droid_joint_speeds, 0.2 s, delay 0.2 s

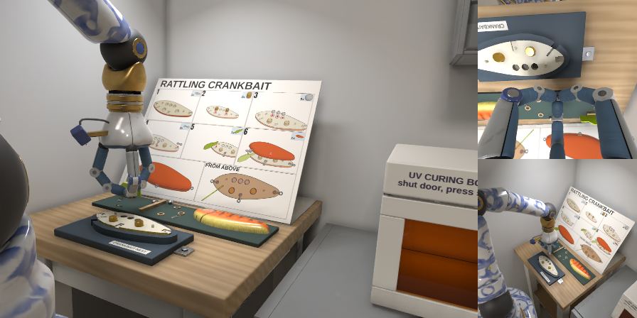R joints -38 27 -66 116 30 56 -59, 433 -107 47, 0 0 -100, 97 26 0, 6, tips 0 -10 132, 10 6 132, -10 6 132. Torso joints 449. Camera -202 -135 229, 95 -26 -18, -26 -97 4

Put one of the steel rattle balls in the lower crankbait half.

[-0.11, -0.14, -0.08, 0.29, -0.07, -0.24, -0.17, 1.00, 0.000, 0.000, 0.000, 0.000, 0.000, 0.000, 0.000, 0.000, 0.000, 0.001]
